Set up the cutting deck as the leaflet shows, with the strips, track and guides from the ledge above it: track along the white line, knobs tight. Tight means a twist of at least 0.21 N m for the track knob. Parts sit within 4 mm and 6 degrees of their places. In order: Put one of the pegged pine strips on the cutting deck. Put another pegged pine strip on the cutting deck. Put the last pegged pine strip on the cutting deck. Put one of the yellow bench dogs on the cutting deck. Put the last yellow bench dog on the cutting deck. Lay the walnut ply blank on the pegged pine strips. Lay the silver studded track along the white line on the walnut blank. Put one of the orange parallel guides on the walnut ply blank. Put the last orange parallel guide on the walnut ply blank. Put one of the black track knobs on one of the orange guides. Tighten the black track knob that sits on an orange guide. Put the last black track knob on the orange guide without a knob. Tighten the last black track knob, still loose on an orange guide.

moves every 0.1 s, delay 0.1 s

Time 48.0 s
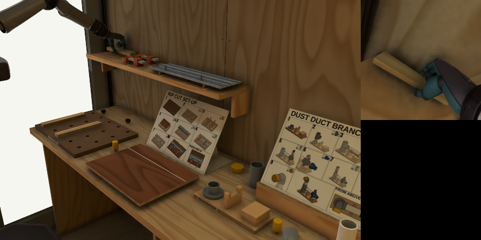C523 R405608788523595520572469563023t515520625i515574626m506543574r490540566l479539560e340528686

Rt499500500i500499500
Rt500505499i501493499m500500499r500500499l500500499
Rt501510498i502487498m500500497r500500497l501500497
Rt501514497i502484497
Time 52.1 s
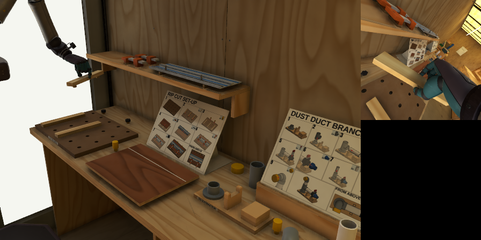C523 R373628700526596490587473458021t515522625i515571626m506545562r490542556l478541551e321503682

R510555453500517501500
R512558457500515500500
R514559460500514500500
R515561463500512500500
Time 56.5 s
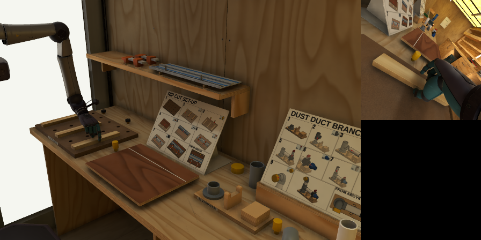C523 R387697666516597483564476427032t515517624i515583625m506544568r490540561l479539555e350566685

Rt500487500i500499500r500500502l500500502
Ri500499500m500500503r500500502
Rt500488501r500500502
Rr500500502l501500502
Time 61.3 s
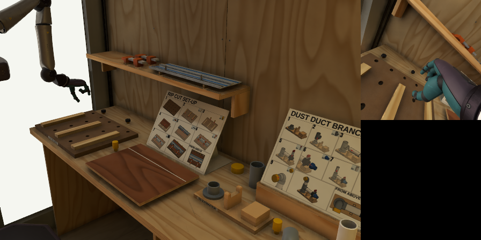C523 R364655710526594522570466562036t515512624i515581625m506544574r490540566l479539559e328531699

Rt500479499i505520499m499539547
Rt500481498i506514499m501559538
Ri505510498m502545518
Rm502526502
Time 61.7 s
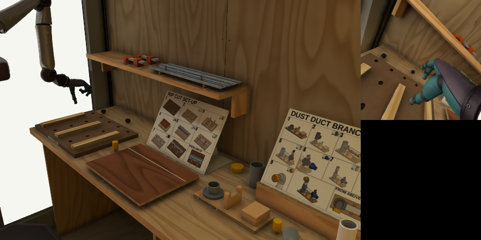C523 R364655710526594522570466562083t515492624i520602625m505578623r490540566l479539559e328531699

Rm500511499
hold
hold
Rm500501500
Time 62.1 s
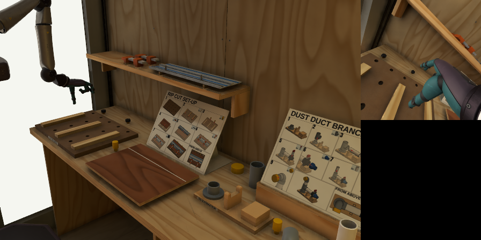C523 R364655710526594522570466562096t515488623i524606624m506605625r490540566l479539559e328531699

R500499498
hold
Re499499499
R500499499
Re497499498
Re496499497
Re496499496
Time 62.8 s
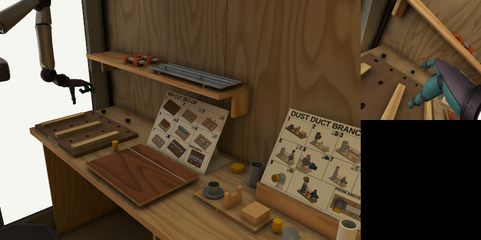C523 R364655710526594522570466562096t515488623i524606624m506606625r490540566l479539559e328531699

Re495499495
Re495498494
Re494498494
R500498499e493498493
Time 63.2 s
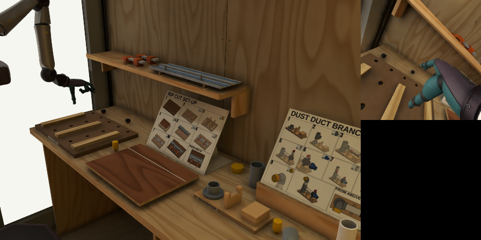C523 R364655710526594522570466562096t515488623i524606624m506606625r490540566l479539559e326531697

Re492498492
Re491499490
Re490499489
Re489499487
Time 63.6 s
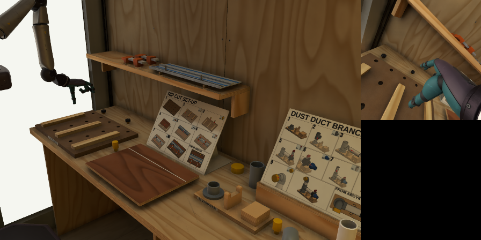C523 R364655710526594522571466562096t515488623i524606624m506606625r490540566l479539559e324530695

Re488499486
Re487499485
Re486500484
Re486500482
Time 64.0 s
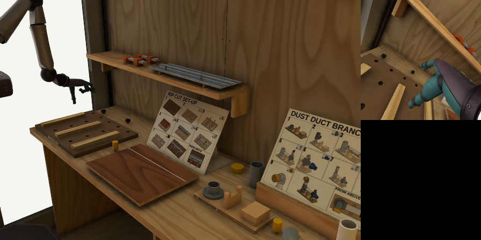C523 R364655710526594522571466562096t515488623i524606624m506606625r490540566l479539559e319530690

Re485501481
Re484501480
Re484502479
Re483503478
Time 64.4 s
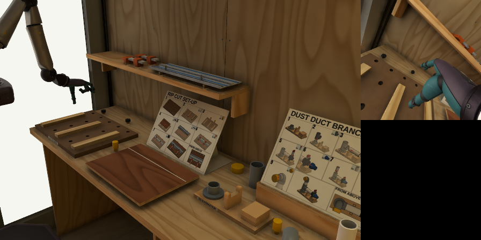C523 R364655710526594522571466562096t515488623i524606624m506606625r490540566l479539559e316530686

Re483504477
Re482505476
Re482506475
Re481507475
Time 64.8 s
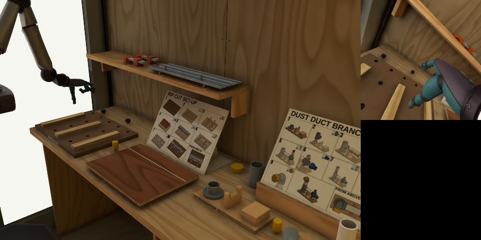C523 R364655710526594522571466562096t515488623i524606624m506606625r490540566l479539559e310531679

Re481508474
Re481509474
Re481510473
Re481511473
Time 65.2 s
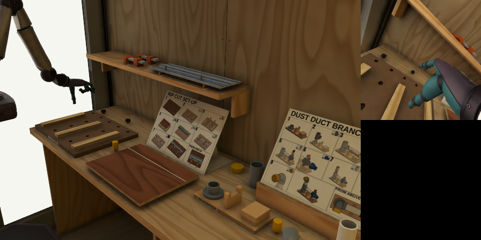C523 R364655710526594522571466562096t515488623i524606624m506606625r490540566l479539559e304534671

Re481513473
Re481514472
Re481515472
Re482516472
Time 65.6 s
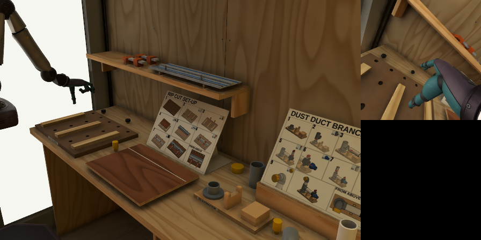C523 R364655710525594522571466562096t515488623i524606624m506606625r490540566l479539559e298537662

Re482517473
Re483518473
Re483520474
Re483521474
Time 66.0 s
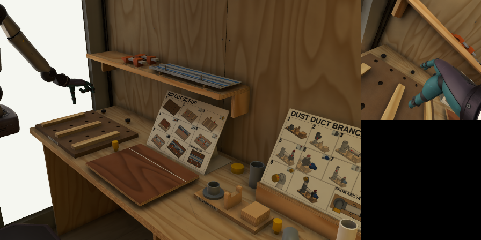C523 R364655710525594522571466562096t515488623i524606624m506606625r490540566l479539559e292543654

Re485520476
Re487518480
Re490516483
R500500499e492514486
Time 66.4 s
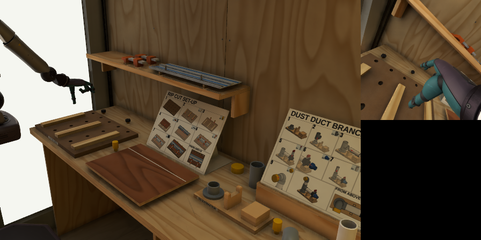C523 R364655710525594522571466562096t515488623i524606624m506606625r490540566l479539559e287549646

Re493513488
hold
Re495509492
hold
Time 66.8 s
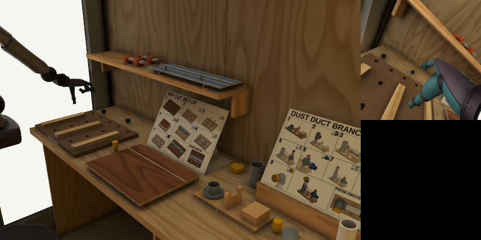C523 R364655710525594522571466562096t515488623i524606624m506606625r490540566l479539559e285553642

Re497507495
R500500499
hold
hold
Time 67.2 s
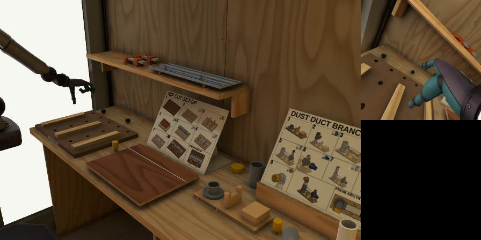C523 R364655710525594522571466562096t515488623i524606624m506606625r490540566l479539559e283555640

hold
R510505480500505500500t500514501i500491501m500491500
R521511460500511501500t500516501i500488501m500488500
R531515443500516501500t500514501i500487501m500488500
R534517437500517501500t500512500i500489500m500488500
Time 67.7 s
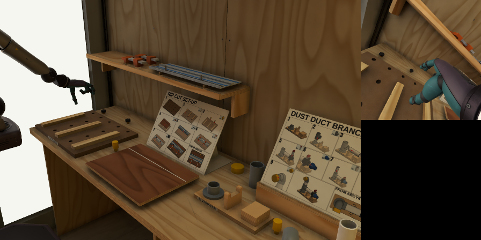C523 R366656706526594521573467559084t515499624i524597626m506599625r490540566l479539559e284555640

R535517435499518501500t500507500i500488500m500488500
R535517434499518501500t500506500i500490500m500488500
R535517434499518501500t500505500i500496500m500495500
R535517435499518501500t500501500m501500500
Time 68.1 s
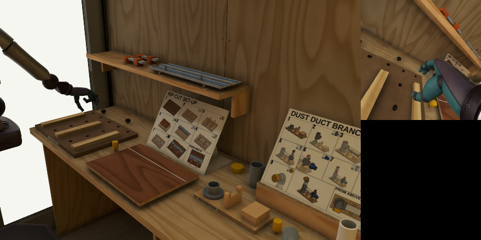C523 R377662686528595515584468545059t515510624i524583626m506584625r490540566l479539559e287555642

R535517435499518501500t500506500i500498500m500499500r500500499l500500499
R536518436499518501500t500501500m500498500r500501500l500501500
R539521439500518501500t500504500m500496500r500500499
R542525445500516501500t500499500m500499500r500500501l500500501
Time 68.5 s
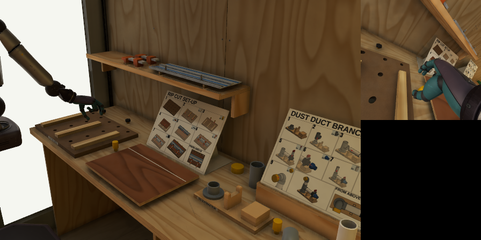C523 R388667666529595509591469528052t515514624i524581626m506582625r490540566l478539559e295557646

R545530460500512501500
R547535474499509501500
R549539489e560535527
R547539498
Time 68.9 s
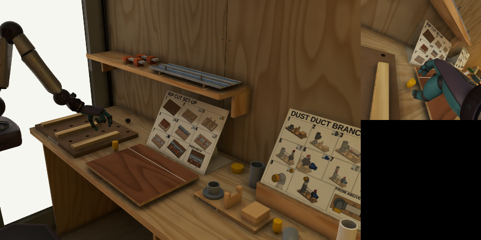C523 R401676651529596505595471514052t515514624i524580626m506580625r490540566l478539560e312563651

R534529501500501499500
R519517502
hold
R501501500
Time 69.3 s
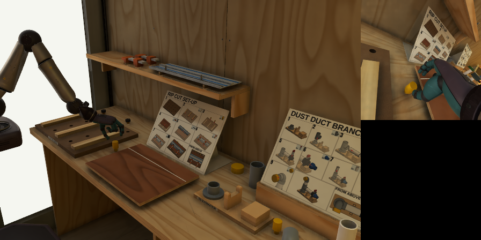C523 R414686650529596504595471512052t515513624i524580626m506580625r490540566l478539560e326572657

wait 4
R499499500
hold
hold
R497510499t500503500i500498500m500498500r500500499
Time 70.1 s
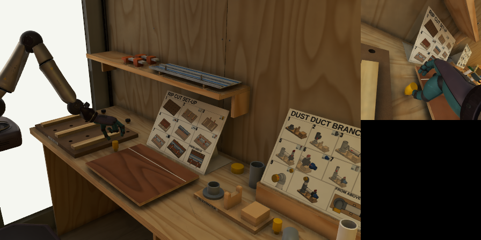C523 R414686651529596504595470512052t515513624i524580626m506580625r490540566l478539560e327573657

R497521498500501500500t500508499i500496499m500496499r500500498l501500498
R496526498t500503500i500498500m500498500r500500499l501500500
R498524499t500499500r500500501
R498519499i500501500r500500501l500500501
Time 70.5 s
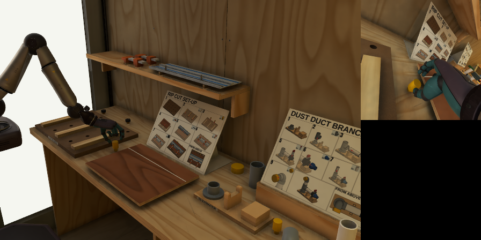C523 R414692650529596503595471511044t515518624i524577625m506578625r490540565l479539559e330576659

R499517499
R499512499
hold
hold
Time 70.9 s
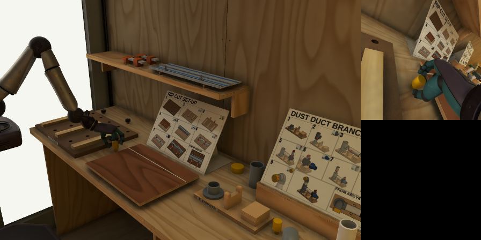C523 R413697650529596503595471511048t515515624i524578625m506578625r490540566l479539560e334580662

Rt500505500i500495500m500495500
hold
Rt500505500m500495500
Rt500504500i500496500m500495500
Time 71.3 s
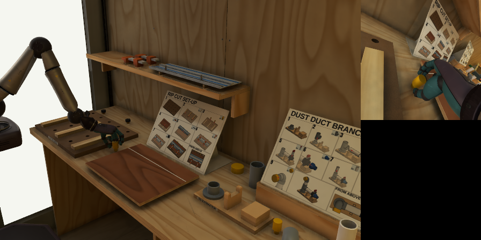C523 R413698650529596503595471511039t515519624i524574625m506574625r490540566l479539560e334580662

Rt500504500i500496500m500495500
Rt500504500i500496500m500495500
Rt500504500i500496500m500495500
Rt500504500i500496500m500495500
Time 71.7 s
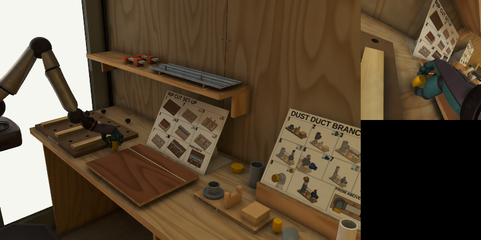C523 R413698650529596503595471511030t515524624i524569625m506568625r490540566l479539560e334580662

Rt500504500i500496500m500495500
Rt500499500i500496500m500500499
Rt500502499i499500500m500498499
Rt500508498i500498499m500496498r500500499l500500499
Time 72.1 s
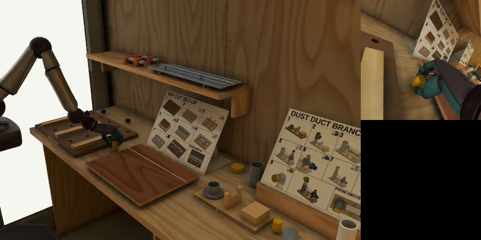C523 R413698650529596503595471511027t515523625i524566625m506566625r490540566l479539560e334580662

Rt501515497i499497499m500494498r500500497l500500497
Rt501516496i500494498m500493497l501500497
Rm500492498r500500497
Rr500500497l501501497
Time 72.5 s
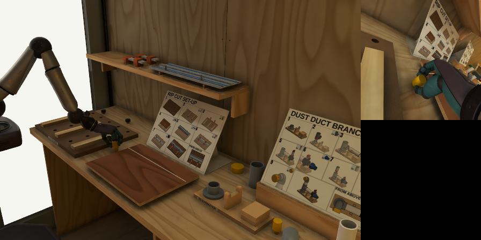C523 R413698650529596503595471511024t515526624i524566625m506565625r490540563l479539557e334580662

hold
R500497500r500500497
R500487500r500500497l500500498
R499476500
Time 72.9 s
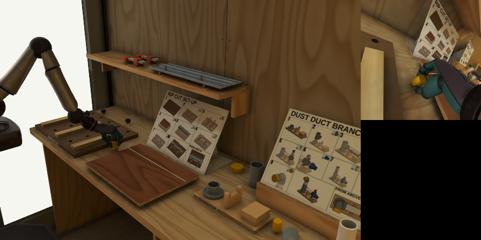C523 R413698650529596503595471511024t516526624i524565625m507565626r490540560l479540554e334580662

R495465499m499492497r500501497l500500498
R489460498
R475455496
R462453497500499500500r499501499l500501499
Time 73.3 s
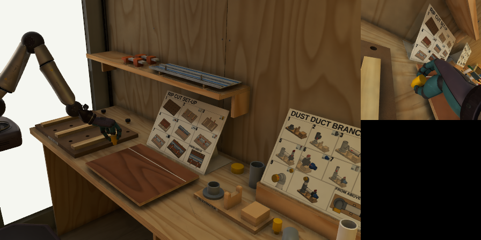C523 R412687650529596503595470511024t516527624i524565625m506565625r491541557l479540552e328574659

R451456506500497500500
R448462519500493501500
R452473537500489501500r500502499l500501499
R458483551500486501500
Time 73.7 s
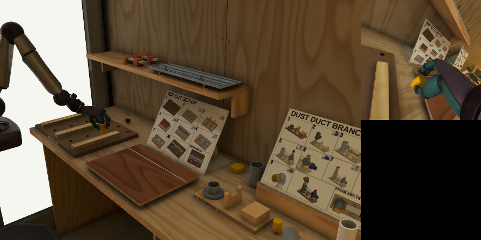C523 R398674653529596504594470515023t516527624i524565625m506565625r490541556l478541551e309562652

R464491560500484500500
R468496565500483500500
R470498566500482500500
R470498567500482500500
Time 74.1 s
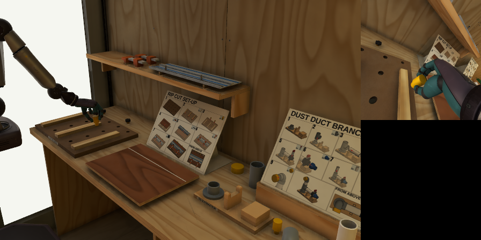C523 R387671672528596509591471530023t516527624i524565625m506565625r490543556l478542551e298558650

R470498567500483500500
R470498567501483500500
R471499567501483501500
R471499567501482501500e496503514
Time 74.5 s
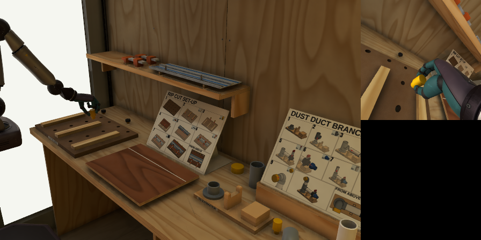C523 R378671693526596514583471547023t516527624i524565625m506565625r490543556l478542551e295558652

R471498567500482500500e497504516
R471498567500482500500
R473501567500483500500
R476504567501484500500
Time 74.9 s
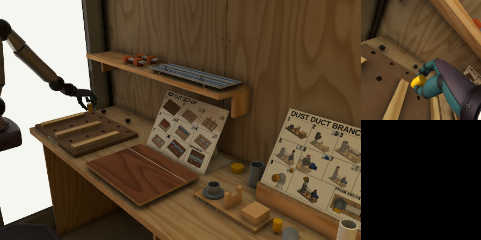C523 R369670715522596518573471562023t516527624i524565625m506565625r490543556l478542551e294559657

R486512565501486500500
R496519561501489500500
R509528554501492500500
R518534547
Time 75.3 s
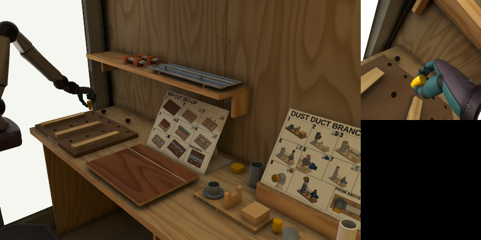C523 R365674736519596521563471572023t516527624i524565625m506565625r490543556l478542551e298563666

R525539542
R527539537
R521529525
R512516513
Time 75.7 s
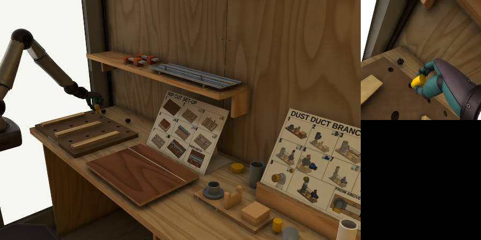C523 R374688751518596522561471574023t516527624i524565625m506565625r490543556l478542551e309576682

Rt499514497i498494499
hold
hold
hold
